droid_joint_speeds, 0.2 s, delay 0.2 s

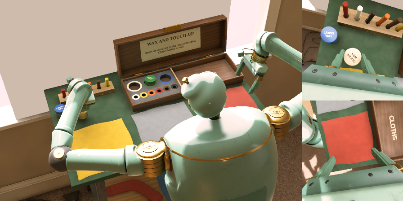R joints 103 74 -56 122 158 -121 4, 443 -283 936, 0 34 -94, 100 1 1, 110. L joints 96 73 -64 107 106 -99 64, 598 403 863, 42 1 -91, 1 -100 0, 49. Torso joints 131. Base. Camera -763 533 2272, 66 -22 -72, -33 -94 -2

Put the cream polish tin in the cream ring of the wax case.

[0.00, 0.00, 0.00, 0.00, 0.00, 0.00, 0.00, 0.00, 0.26, -0.30, -0.03, -0.05, 0.19, -0.38, 0.39, 0.63, 0.000, 0.000, 0.000, 0.00]
